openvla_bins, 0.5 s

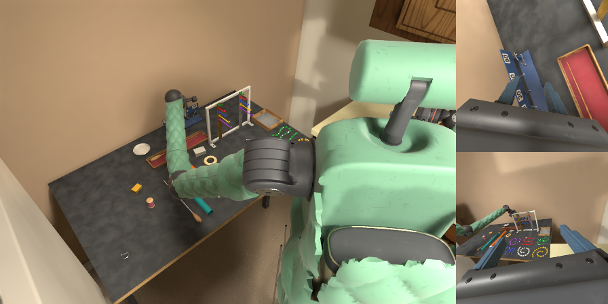R 696 -187 1299, -82 -32 48, 57 -59 57, 110. L -227 -213 1740, 18 24 95, 4 97 -25, 50. Base. Camera 2053, -3 -71 -70

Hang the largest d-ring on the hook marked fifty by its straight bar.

128 128 128 128 128 128 255 127 127 125 125 128 130 116 128 128 128
